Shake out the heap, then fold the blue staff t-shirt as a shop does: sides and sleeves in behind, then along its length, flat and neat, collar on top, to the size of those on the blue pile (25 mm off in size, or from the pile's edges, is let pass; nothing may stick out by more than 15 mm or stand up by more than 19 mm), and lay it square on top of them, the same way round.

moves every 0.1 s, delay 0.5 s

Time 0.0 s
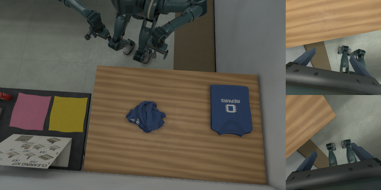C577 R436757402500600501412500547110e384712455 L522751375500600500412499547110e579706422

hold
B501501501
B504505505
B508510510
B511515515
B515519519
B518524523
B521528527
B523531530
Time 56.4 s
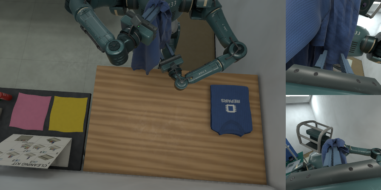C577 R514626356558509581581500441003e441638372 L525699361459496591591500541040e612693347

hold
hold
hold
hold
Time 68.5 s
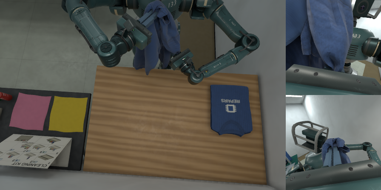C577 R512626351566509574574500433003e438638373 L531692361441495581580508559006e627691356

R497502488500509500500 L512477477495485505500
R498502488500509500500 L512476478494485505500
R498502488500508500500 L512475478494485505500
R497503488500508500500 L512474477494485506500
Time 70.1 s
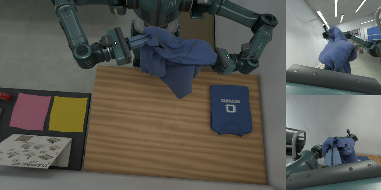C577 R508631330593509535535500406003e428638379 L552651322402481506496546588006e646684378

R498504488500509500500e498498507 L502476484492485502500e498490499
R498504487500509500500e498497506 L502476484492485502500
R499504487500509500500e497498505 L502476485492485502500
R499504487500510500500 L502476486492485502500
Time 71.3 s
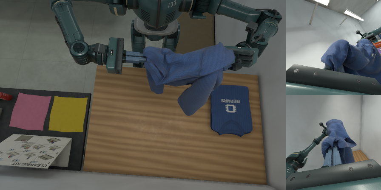C577 R506636314599509495495500400003e423637386 L555620301419464455444568547006e644675376

hold
hold
hold
L500500500
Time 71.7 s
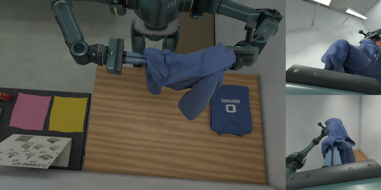C577 R506636313599509493493500400003e423637386 L556618300421462452441569542006e643674376

hold
hold
hold
hold
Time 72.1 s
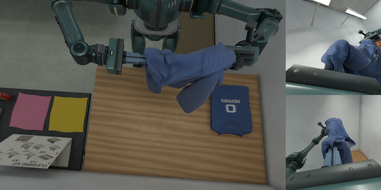C577 R506636313599509493493500400003e423637386 L555618300421463452442569543006e643674376

hold
hold
hold
hold
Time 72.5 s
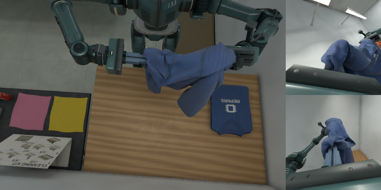C577 R506636313599509493493500400003e423637386 L555618300421463452442569543006e643674376

hold
hold
hold
hold
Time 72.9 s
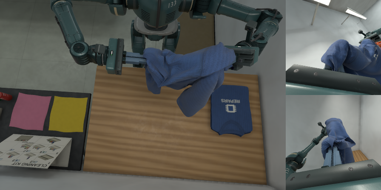C577 R506636313599509493493500400003e423637386 L555618300421463452442569543006e643674376

hold
hold
hold
hold
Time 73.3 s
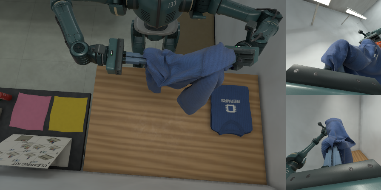C577 R506636313599509493493500400003e423637386 L555618300421463452442569543006e643674376

hold
hold
hold
hold
hold
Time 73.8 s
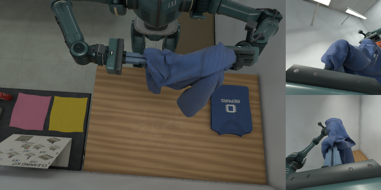C577 R506636313599509493493500400003e423637386 L555618300421463452442569543006e643674376

hold
hold
hold
hold
hold
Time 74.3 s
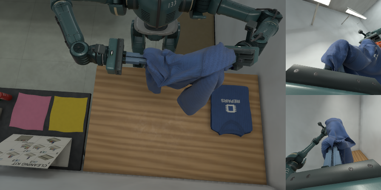C577 R506636313599509493493500400003e423637386 L555618300421463452442569543006e643674376

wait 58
R500500500500500500540
R500500500500500500540
R500500500500500500538
hold
hold
hold
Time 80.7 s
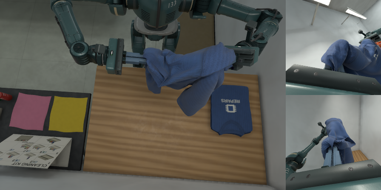C577 R506636313599509493493500400003e423637386 L555618300421463452442569543006e643674376

hold
hold
hold
hold
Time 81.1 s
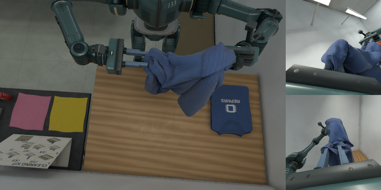C577 R506636313599509494493500400033e423637386 L555618300421463452442569543006e643674376

R499500500500501499500 L499499499
R496499500500502498500 L497496495499497500500
R493498500499503497500 L494493490498493499500
R488497500499505496500 L489489485498489499500
